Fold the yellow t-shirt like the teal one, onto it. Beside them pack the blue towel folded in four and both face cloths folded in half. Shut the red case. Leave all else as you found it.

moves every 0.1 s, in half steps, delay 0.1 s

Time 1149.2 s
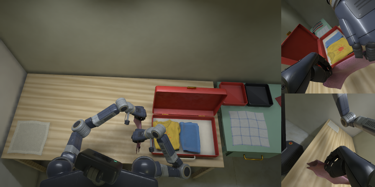C562 R502862356501600500401501512001t515541623i520556625m503557625r488553622l472553609e564855309 L505863396499600500400499495000t517457623i521441626m504446625r487449621l472447609e409839368

B500433499
B500433500
B500433500
B501434500
B501436500
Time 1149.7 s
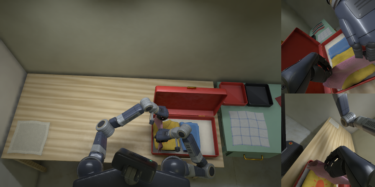C562 R535862357501600500401501512001t515541623i520556625m503557625r488553622l472553609e601855310 L538863396499600500400499495000t517457623i521441626m504446625r487449621l472447609e446839369

B501437500
B500439500
B500441500
B500443500
B501445500
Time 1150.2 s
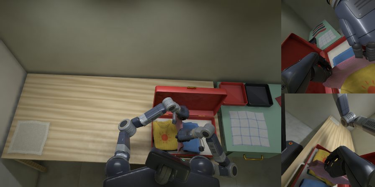C562 R573862358501600500401501512001t515541623i520556625m503557625r488553622l472553609e635855310 L576863397499600500400499495000t517457623i521441626m504446625r487449621l472447609e480839370

B501448500
B500451500
B500455500
B500458500
B500462500
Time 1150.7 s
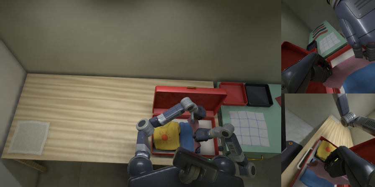C562 R600862358501600500401501512001t515541623i520556625m503557625r488553622l472553609e663855311 L603863398499600500400499495000t517457623i521441626m504446625r487449621l472447609e508839370

B500465500
B500469500
B500473500
B500478500
B500482500
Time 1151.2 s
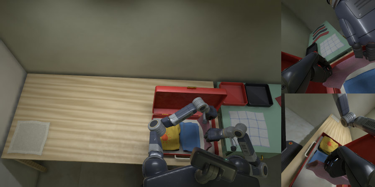C562 R618862359501600500401501512001t515541623i520556625m503557625r488553622l472553609e681855311 L620863398499600500400499495000t517457623i521441626m504446625r487449621l472447609e527839371

B500486500
B500491500
B500495500
hold
hold
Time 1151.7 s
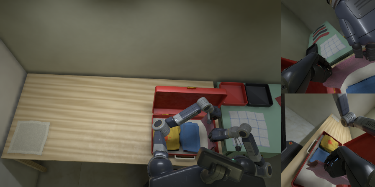C562 R623862359501600500401501512001t515541623i520556625m503557625r488553622l472553609e688855311 L626863398499600500400499495000t517457623i521441626m504446625r487449621l472447609e533839371

hold
hold
hold
hold
hold
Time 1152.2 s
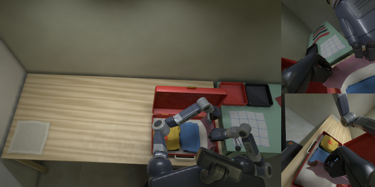C562 R623862359501600500401501512001t515541623i520556625m503557625r488553622l472553609e688855311 L626863398499600500400499495000t517457623i521441626m504446625r487449621l472447609e534839371

hold
hold
hold
hold
hold
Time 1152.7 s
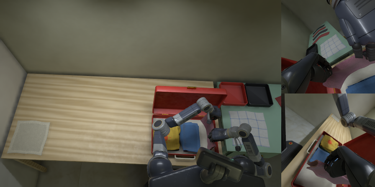C562 R623862359501600500401501512001t515541623i520556625m503557625r488553622l472553609e688855311 L626863398499600500400499495000t517457623i521441626m504446625r487449621l472447609e534839371

hold
hold
hold
hold
hold
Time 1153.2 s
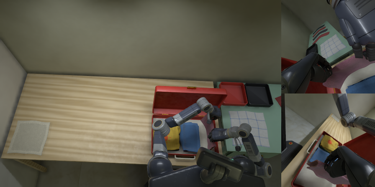C562 R623862359501600500401501512001t515541623i520556625m503557625r488553622l472553609e688855311 L626863398499600500400499495000t517457623i521441626m504446625r487449621l472447609e534839371

hold
hold
hold
hold
hold
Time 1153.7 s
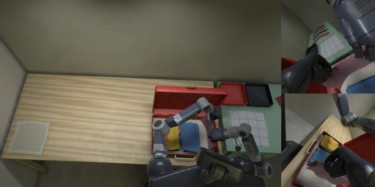C562 R623862359501600500401501512001t515541623i520556625m503557625r488553622l472553609e688855311 L626863398499600500400499495000t517457623i521441626m504446625r487449621l472447609e534839371

hold
hold
hold
hold
hold
hold
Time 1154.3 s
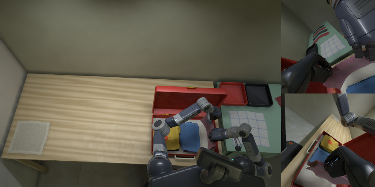C562 R623862359501600500401501512001t515541623i520556625m503557625r488553622l472553609e688855311 L626863398499600500400499495000t517457623i521441626m504446625r487449621l472447609e534839371

hold
hold
hold
hold
hold
R505508497 L504508498
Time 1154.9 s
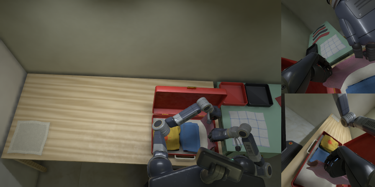C562 R623862359501600500401501512001t515541623i520556625m503557625r488553622l472553609e688855311 L626863398499600500400499495000t517457623i521441626m504446625r487449621l472447609e534839371

R513518499 L513518499
R519528498 L519526498
R522536499 L519530498
R517538499501502502500 L515534500
R510536498 L511534499
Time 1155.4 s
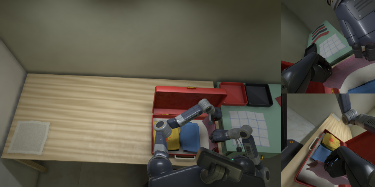C562 R628870359500600500401500513001t515541623i520556625m503557625r488552622l472553609e685859305 L630870398499600500400499495000t517457623i521441626m504446625r487449621l472447609e536840370

R504536498 L504534498501500497500
R499538498 L497538499
R495538498 L493538499
R491536500 L490536498
R488526499 L488526499
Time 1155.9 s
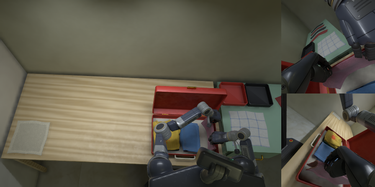C562 R628880359500600500401500513001t515541623i520556625m503557625r488553622l472553609e679865297 L630880399500600500400500496000t517457623i521441626m504446625r487449621l472447609e537845367

R488514497 L487516500
R481506498e499500503 L482506499
R473502499e500500509 L475502498
R469502499e498504514 L467502500
R464500499 L462500500
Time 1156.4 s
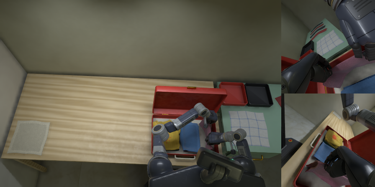C562 R623884359500600500401500513001t515541623i520556625m503557625r488553622l472553609e677867297 L626884399500600500400500495000t517457623i521441626m504446625r487450621l472447609e533848366

R462500500 L462500500
R464500499 L464500499e473504499
R467500500 L467500500
R467502500 L467500500
R469502499 L467504500
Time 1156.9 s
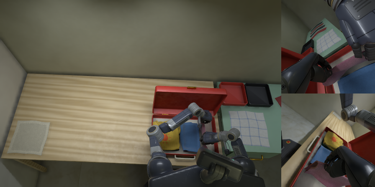C562 R614884360500600500401500513001t515541623i520556625m503557625r488553622l472553609e675868301 L616884399500600500400500495000t517457623i521441626m504446625r487449621l472447609e525851364

R468502497 L469504499
R469502499 L469502499
R469502499 L469502499
R471502498 L471502500
R475502498 L474502501
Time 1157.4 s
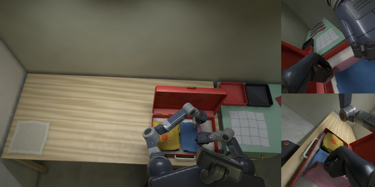C562 R606885360500600500401500513001t515541623i520556625m503557625r488553622l472553609e673870306 L608885400500600500400500495000t517457623i521441626m504446625r487450621l472447609e519854362

R479502499 L479502499
R484502499 L486500498
L493500499
hold
hold
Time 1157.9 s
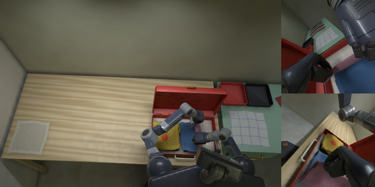C562 R602886360500600500401500513001t515541623i520556625m503557625r488553622l472553609e671871309 L604886400500600500400500496000t517457623i521441626m504446625r487449621l472447609e516855361

hold
R492502497 L490500498
R486504498 L484502499
R478506499 L478506499
R475510498 L475508498
R475512498 L475512498
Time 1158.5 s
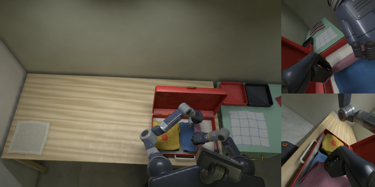C562 R600887360500600500401500513001t515541623i520556625m503557625r488553622l472553609e670872310 L602887400500600500400500496000t517457623i521441626m504446625r487449621l472447609e515856360

R475512498 L475512498
R475514498 L476514500499500503500
R476516500502500499500 L478514499e485502496
R478518499 L478516499
R479518499 L478518499
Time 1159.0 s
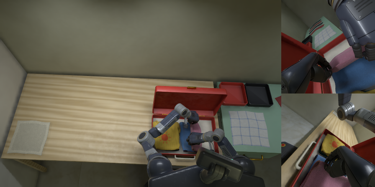C562 R593891361500600500401500513001t515541623i520556625m503557625r488552622l472553609e667873312 L595891400499600500400499496000t517457623i521441626m504446625r487449621l472447609e511859357

R481518498 L479520499
R482520499 L482520499
R482522499 L484520499
R486522498 L485522500
R488520499 L487522500
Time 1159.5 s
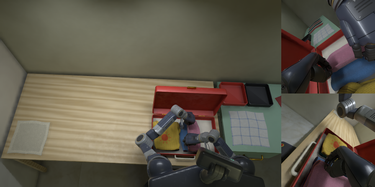C562 R588897361500600500401500513001t515541623i520556625m503557625r488553622l472553609e665875312 L590896400499600500400499496000t517457623i521441626m504446625r487449621l472447609e508861353

R490520498 L488520499
R493516499 L493514499
R495510498 L495510498
R497504499
hold
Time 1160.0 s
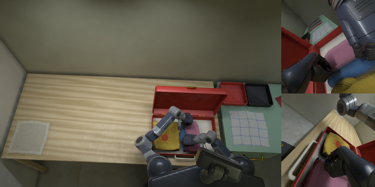C562 R586901361500600500401500513001t515541623i520556625m503557625r488553622l472553609e664875311 L588901400499600500400499496000t517457623i521441626m504446625r487450621l472447609e507863351

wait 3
Rt503525488i500485494m501492497l500501500 Lt502476488i499518493m500506497r500499500l500499500
Rt502513495i500492497m501497498r500503500l500504500 Lt500489494i500510496m500501498r500495501l500495500
Rt500498500i500501499m501501500r500507500l499508500 Lt498504500i500501499m500496500r500492500l501493500
Rt499493501i499504500m501503500r500508500l501507500 Lt498509501i500498500m500494501r500492500l500493500
Rt499492501l501505500 Lt498510501m500494501r500494500l500494500
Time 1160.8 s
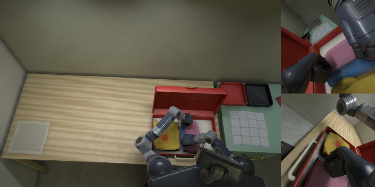C562 R585901361500600500401500513004t515539623i521558625m504559625r488557622l472559609e664875311 L588901400499600500400499496002t516460623i521441625m504443624r487443621l473442609e507864351

Rt500493501m500502500 Lt499508501m500497501
Rt500495500i500504500m500504500r500503500l500504500 Lt500506501i500496500m500496500r500496500l500495500
Rt500497500 Lt500503500i500497500m500498500
Lt500501500
Rl500501500
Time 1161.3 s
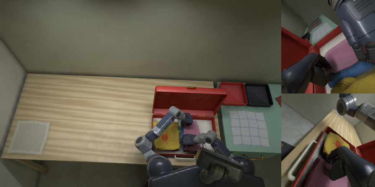C562 R585901361500600500401500513018t515530624i521563625m504563625r488563622l473565609e664875311 L588901400499600500400499496018t515470624i521437626m504437625r487437622l472434609e507864351

Rt500497500i500503500m500503500r500504500l500504500 Lt500503500i500497500m500497500r500497500l500497500
hold
hold
Lm500499500r500499500
Rt500498500i500502500m500502500r500502500l500502500 Lt500502500i500497500m500497500r500497500l500498500
hold
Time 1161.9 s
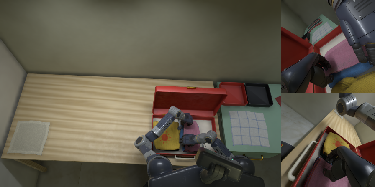C562 R585901361500600500401500513024t515527624i521566625m504566625r488567622l473569609e664875311 L588901400499600500400499496024t515473624i521434626m504434625r487433622l472431609e507864351

Li500498500
hold
R499498498t500498500i500502500m500502500r500501500l500502500 L499498498t500502500i500499500m500499500r500499500l500498500
R499494498 L499494498
R499490498t500497500i500503500m500503500r500503499l500503500 L499488498t500503500i500497500m500497500r500498500l500497500
R499486498 L499486498m500498500r500498500
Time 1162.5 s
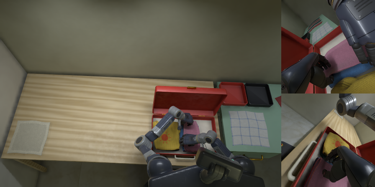C562 R585901361500600500401500513030t514524624i521570625m504570625r488570622l472572609e664875311 L587901400499600500400499496030t515476624i521431626m504431625r487430622l472428609e507863351

R500482496t501497500i500502500m500502500r500503500l500502500 L499482498t500503500i500498500m500498500r500497500l500498500
R500478496 L499476498r500498500
R499472498t500498500i500502500m500502500r500502500l500502500 L499470498i500498500m500498500r500498500l500498500
R499468498r500501500 L499466498
R499462498t500498500i500502500m500502500r500502500l500502500 L499462498t501502500i500498500m500498500r500498500l500498500
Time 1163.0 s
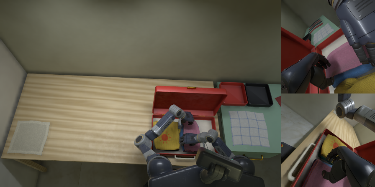C562 R585895361500600500401500513037t515521624i521573625m504573625r488574622l472575609e663875313 L587894400499600500400499495036t514479624i521427626m504427625r487427622l472425609e506862352

R499458498r500501500 L499458498
R499458498 L499456498e495480518
R499456498 L499456498t500501500e495478518
R499460498 L499460498
R499464498 L499464498
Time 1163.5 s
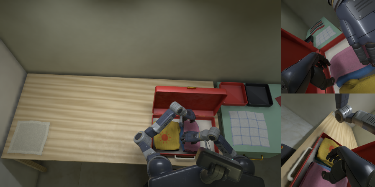C562 R585883361500600501401500513040t515520624i521574625m504574625r488575622l472577609e664874321 L587883401499600500400499495040t515481624i521426626m504426625r487425622l472424609e505858356

R499472498 L499472498
R501482497 L499480498
R499488498 L501488497
R499494498 L501494497
hold
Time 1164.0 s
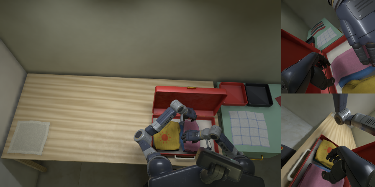C562 R585878361500600500401500513040t515520624i521574625m504574625r488575622l472577609e664871328 L587878400499600500400499495040t515481624i521426626m504426625r487425622l472424609e506855359

hold
hold
B500503500
B500508500
B500515500
B500521500
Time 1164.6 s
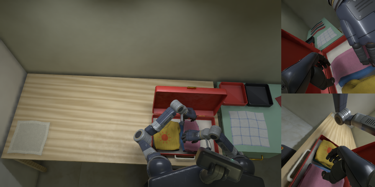C562 R585878361500600500401500513040t515520624i521574625m504574625r488575622l472577609e663871328 L587878400499600500400499496040t515481624i521426626m504426625r487425622l472424609e504855359

B500527500
B500532500
B500537499
B500542499
B500547500
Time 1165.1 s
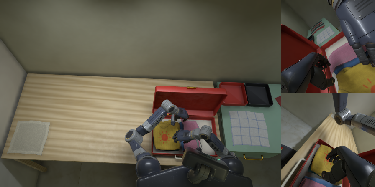C562 R569878361500600500401500513040t515520624i521574625m504574625r488575622l472577609e647871327 L571878400499600500400499496040t515481624i521426626m504426625r487425622l472424609e489855358

B500551500
B500555499
B500559499
B500563500
B500565500
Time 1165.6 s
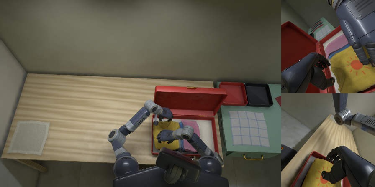C562 R540878360500600500401500513040t515520624i521574625m504574625r488575622l472577609e619871327 L542878400499600500400499496040t515481624i521426626m504426625r487425622l472424609e460855358

B500568499
B500570499
B500571499
B499572500
B499573500
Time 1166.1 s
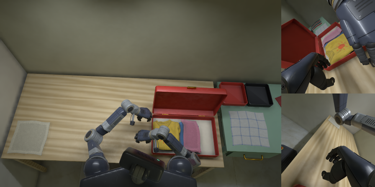C562 R503878360500600500401500514040t515520624i521574625m504574625r488575622l472577609e581871326 L505878399499600500400499496040t515481624i521426626m504426625r487425622l472424609e423855358

B500573499
B501573499
B500572500
B500570500
B500568499
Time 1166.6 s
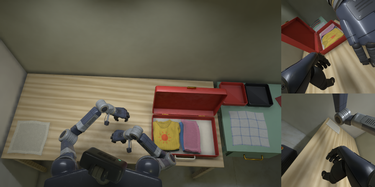C562 R462878359500600500401500514040t515520624i521574625m504574625r488575622l472577609e541871326 L465878399499600500400499496040t515481624i521426626m504426625r487425622l472424609e383855358

B500566499
B500563499
B500559500
B500556500
B500552500
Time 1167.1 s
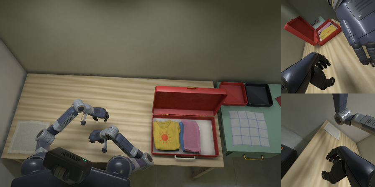C562 R427878359500600500401500514040t515520624i521574625m504574625r488575622l472577609e506871325 L429878399499600500400499496040t515481624i521426626m504426625r487425622l472424609e348855358

B500548499
B500543499
B500538500
B500532500
B500527500
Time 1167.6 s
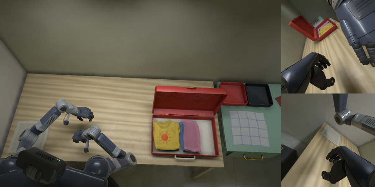C562 R401878359501600500401500514040t515520624i521574625m504574625r488575622l472577609e480871325 L404878399499600500400499497040t515481624i521426626m504426625r487425622l472424609e322855358

B500521499
B500515500
B500510500
hold
hold
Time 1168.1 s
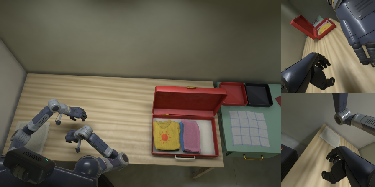C562 R391878359501600500401500514040t515520624i521574625m504574625r488575622l472577609e470871325 L393878399499600500400499497040t515481624i521426626m504426625r487425622l472424609e312855358

hold
hold
hold
hold
R474504497 L474504497
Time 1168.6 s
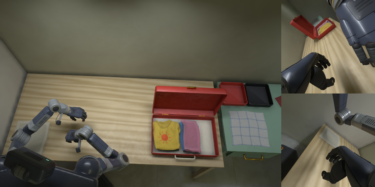C562 R391878359500600500401500514040t515520624i521574625m504574625r488575622l472577609e470871325 L394878399499600500400499497040t515481624i521426626m504426625r487425622l472424609e312855358

R450510497 L450510497
R427514494 L425516495
R413518494 L410518496
R408520492 L405520496
R409522494 L409522494e457518456
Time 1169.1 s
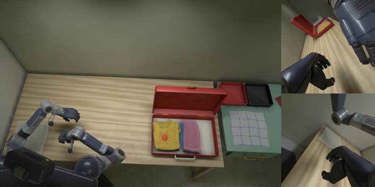C562 R377881358501600500401501514040t515520624i521574625m504574625r488575622l472577609e463871333 L379881398499600500400499497040t515481624i521426626m504426625r487425622l472424609e304859350

R414522496 L415522493500500500500e462514456
R419522496 L419522496e470512459
R423522496501500502500 L421524497e476512463
R425524495 L425524495e477510464
R429524495 L429524495500500500500
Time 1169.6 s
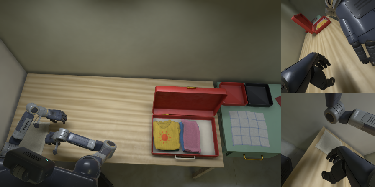C562 R353887357501600500401501514040t515520624i521574625m504574625r488575622l472577609e448869345 L355887397500600500400500497040t515481624i521426626m504426625r487425622l472424609e294864338

R432524496501500502500 L432524496
R434526495 L432524496
R435526497 L434524495
R435526497 L437526496
R437528496e451484514 L437528498
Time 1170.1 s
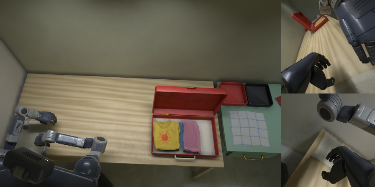C562 R334894356501600500401501514040t515520624i521574625m504575625r488575622l472577609e434866350 L336894396500600500400500497040t515481624i521426626m504426625r487425622l472424609e290866329

R444528497 L443528496
R453528498 L450528497
R463526497 L462526498
R472526497 L472526497
R481526498 L481524498
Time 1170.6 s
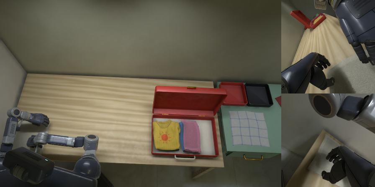C562 R319902356501600500401501514040t515520624i521574625m504575625r488575622l472577609e422863352 L321902396500600500400500497040t515481624i521426626m504426625r487425622l472424609e288867325

R488524497 L488524497e494498496
R492520497 L492520497
R495518498 L495516498
R497514499 L499514498
R501510497 L499510498
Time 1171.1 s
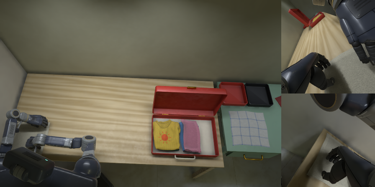C562 R315909356500600500401500514040t515520624i521574625m504575625r488575622l472577609e419863351 L317909396500600500400500497040t515481624i521426626m504426625r487425622l472424609e288867324

hold
hold
R502498499
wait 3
L504498498
R504498498 L505498497
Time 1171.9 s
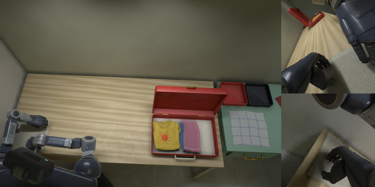C562 R315910356500600500401500514040t515520624i521574625m504575625r488575622l472577609e419864350 L317910396500600500400500497040t515481624i521426626m504426625r487425622l472424609e288867323

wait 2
R502498499
hold
R502500499
R502502499 L502502499
L502504499
R501502497 L501504497
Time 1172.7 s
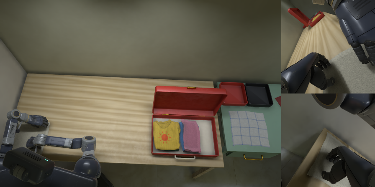C562 R315911356500600500401500514040t515520624i521574625m504575625r488575622l472577609e419864350 L317911396500600500400500497040t515481624i521426626m504426625r487425622l472424609e288867323

L501504497
R501502497 L501504497
R502502499 L502504499
R502502499 L502506499
R502502499
